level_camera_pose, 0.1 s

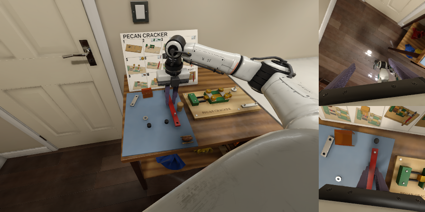R 54 410 428, 0 100 0, 98 0 18, 22. L -440 254 -12, 0 100 0, 66 0 76, 128. Base. Head -29 46. Camera 444, 0 72 70, 100 0 0
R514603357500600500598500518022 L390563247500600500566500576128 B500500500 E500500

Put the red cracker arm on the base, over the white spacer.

R514594357500600500599500515009
